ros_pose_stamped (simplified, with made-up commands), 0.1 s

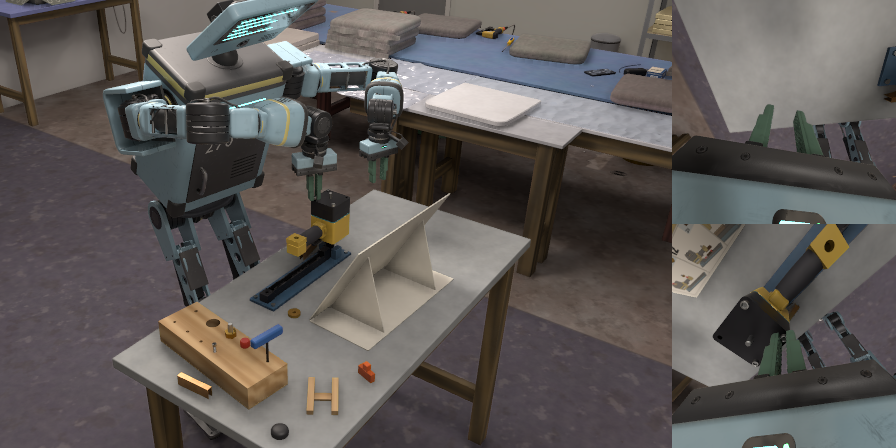R 401 40 200, 0 1 -100, -39 -92 -1, 9. L 361 339 145, 1 0 -100, -16 -99 0, 29. Base. Camera 1638 -1112 1042, -62 62 -48, 70 71 2
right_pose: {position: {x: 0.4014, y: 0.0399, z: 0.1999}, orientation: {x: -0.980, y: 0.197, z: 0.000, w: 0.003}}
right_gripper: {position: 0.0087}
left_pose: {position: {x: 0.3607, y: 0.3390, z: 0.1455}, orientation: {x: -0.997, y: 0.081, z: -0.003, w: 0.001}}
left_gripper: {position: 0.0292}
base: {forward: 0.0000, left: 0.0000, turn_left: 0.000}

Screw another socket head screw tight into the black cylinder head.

right_pose: {position: {x: 0.4025, y: 0.0378, z: 0.2010}, orientation: {x: -0.911, y: 0.412, z: 0.000, w: 0.003}}
right_gripper: {position: 0.0000}
left_pose: {position: {x: 0.3608, y: 0.3383, z: 0.1458}, orientation: {x: -0.997, y: 0.081, z: -0.003, w: 0.001}}
base: {forward: 0.0001, left: 0.0000, turn_left: 0.000}
